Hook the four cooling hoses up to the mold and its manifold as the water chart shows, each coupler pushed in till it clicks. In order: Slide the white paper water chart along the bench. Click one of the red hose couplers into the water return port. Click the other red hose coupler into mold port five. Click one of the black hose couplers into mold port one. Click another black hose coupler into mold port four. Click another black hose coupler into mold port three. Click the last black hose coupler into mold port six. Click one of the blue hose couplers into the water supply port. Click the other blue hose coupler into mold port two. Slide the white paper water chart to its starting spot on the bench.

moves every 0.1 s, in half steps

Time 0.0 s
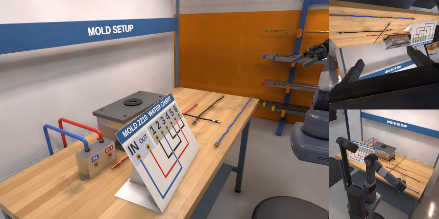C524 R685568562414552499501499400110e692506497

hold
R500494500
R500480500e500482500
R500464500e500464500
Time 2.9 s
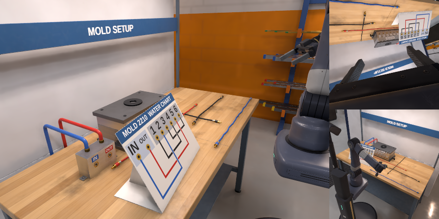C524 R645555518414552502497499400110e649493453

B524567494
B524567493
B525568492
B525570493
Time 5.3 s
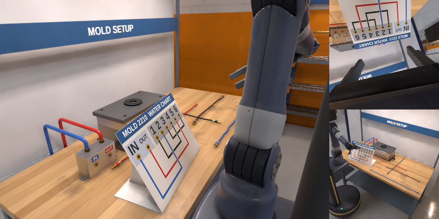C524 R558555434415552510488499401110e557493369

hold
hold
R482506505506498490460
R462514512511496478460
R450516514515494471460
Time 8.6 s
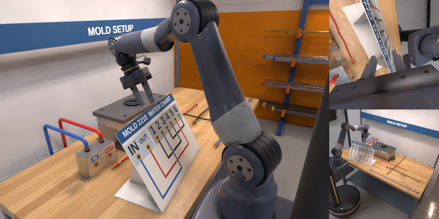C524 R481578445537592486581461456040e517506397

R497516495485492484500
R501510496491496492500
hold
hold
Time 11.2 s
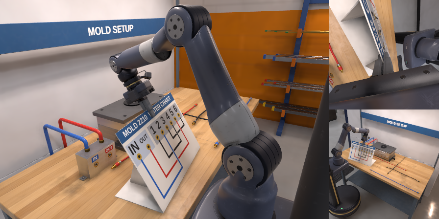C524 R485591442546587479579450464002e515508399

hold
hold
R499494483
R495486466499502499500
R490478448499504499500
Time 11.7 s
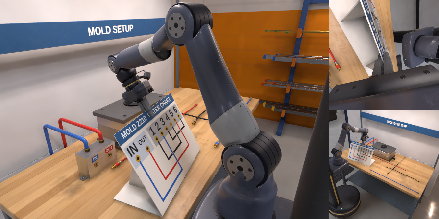C524 R485589437546586479578449463003e516507397

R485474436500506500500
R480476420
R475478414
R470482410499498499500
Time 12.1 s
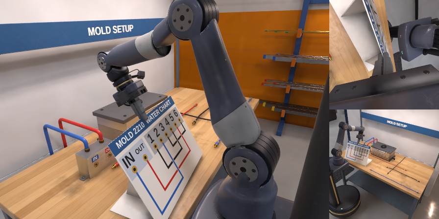C524 R479585420545586478578450462002e517503389

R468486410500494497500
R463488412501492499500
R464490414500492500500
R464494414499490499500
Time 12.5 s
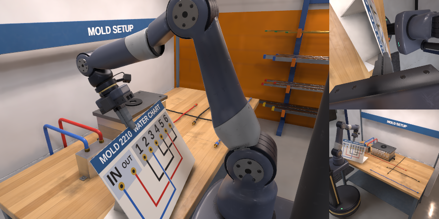C524 R472583403547586481579450466001e516502381

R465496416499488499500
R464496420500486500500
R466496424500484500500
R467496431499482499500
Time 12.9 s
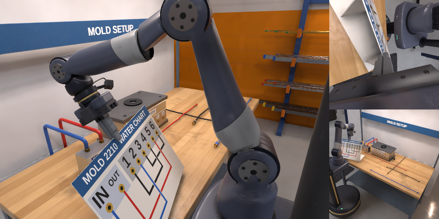C524 R463582383549586487583449476001e512502374

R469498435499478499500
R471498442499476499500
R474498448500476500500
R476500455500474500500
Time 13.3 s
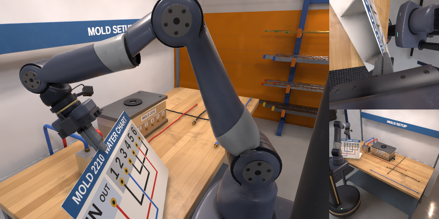C524 R456583371550586496586449491001e507504368

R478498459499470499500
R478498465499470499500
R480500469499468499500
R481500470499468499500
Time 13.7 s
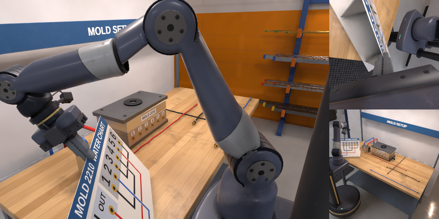C524 R452583364550586506586449510001e503507362

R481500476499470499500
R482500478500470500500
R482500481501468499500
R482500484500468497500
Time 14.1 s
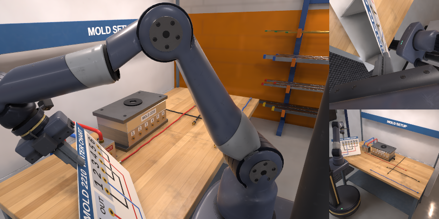C524 R446583358547586520579449532001e500509357

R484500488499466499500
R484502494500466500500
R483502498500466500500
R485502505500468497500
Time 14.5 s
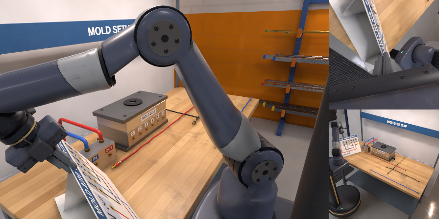C524 R442584357540586531568449553001e499510354

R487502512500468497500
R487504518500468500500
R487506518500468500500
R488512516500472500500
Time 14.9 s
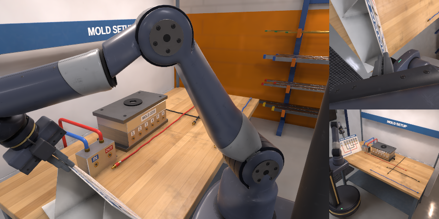C524 R439585359534586539555449566003e499510353

R488524516501472501500
R491530516503480500500
R493538517501488501530
R494538519
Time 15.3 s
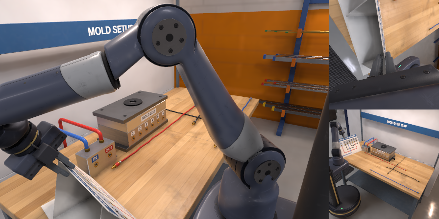C524 R438590360529586542549449571015e499510352

hold
R501500501
R503496500500498500500
hold
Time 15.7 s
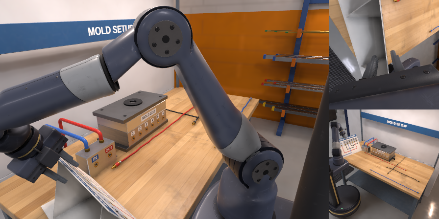C524 R438591361528586543547449572034e499511353

R501496499500500500506
R497482492
R492466485
R487456481
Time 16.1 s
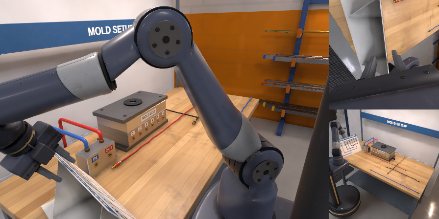C524 R436586359528586543547449572040e499511352

R487454478
R492470488
hold
hold
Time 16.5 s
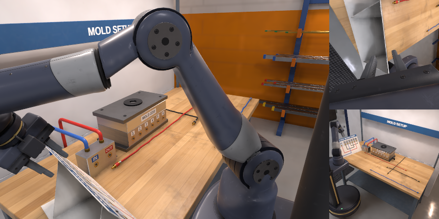C524 R434581356528586543547449572040e498511351

R503500500
R501498501
R503484508498498506500
R506472521492496512500
R514472542487494521500
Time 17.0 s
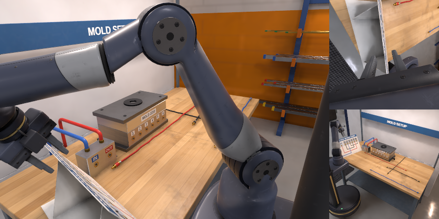C524 R434579357526587542548451573040e502509352

R519486563486494525500
R523500579485492529500
R525518586485490529500
R527532590486490528500
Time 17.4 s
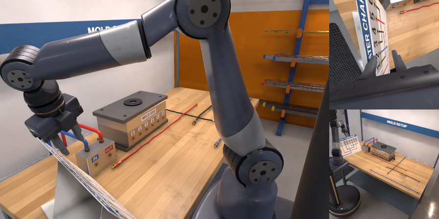C524 R439579374503595531551471581040e518499361

R525540586490492523460
R522544586493492520500
R522548586494492519500
R524550585495492517500
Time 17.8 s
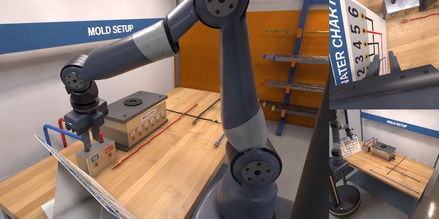C524 R443588393486596525550485585020e527496367

R524552588497492516500
R522552586497494513500
R521554585498494511500
R521556585499494513500
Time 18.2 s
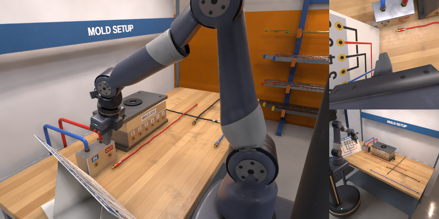C524 R448600412475594521546492588000e527497374

R521554582501494511500
R521556582499494510500
R516556581499494510500
R516554578501494508500
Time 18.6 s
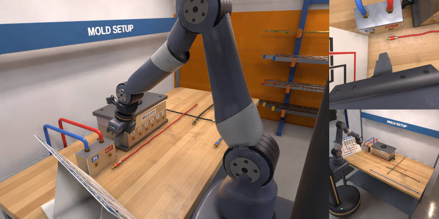C524 R451611428468593520543496590000e522500384

R516550573502494507500
R514548566502496507500
R512546562501496508500
R511542557499496507500
